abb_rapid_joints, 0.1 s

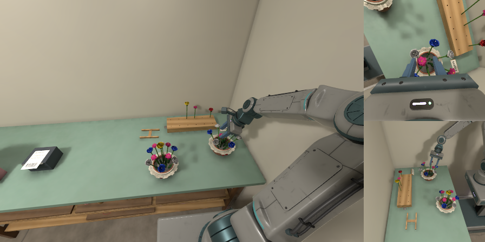R joints 78 30 64 119 -5 36 -94, 497 -119 198, 30 31 -90, 94 -25 23, 44. Torso joints 517. Base. Camera 6 143 736, 74 -7 -67, -10 -100 0
MoveAbsJ [78.3,30.0,63.7,118.8,-5.4,36.1,-94.2], vmax, fine, tool0;
g_MoveTo 43.7;
Set_torso [517.2];
Set_base [0.0,0.0,0.0];

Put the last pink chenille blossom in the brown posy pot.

MoveAbsJ [69.1,30.8,59.4,111.4,-5.0,39.0,-86.2], vmax, fine, tool0;
Set_base [-0.1,0.0,0.0];
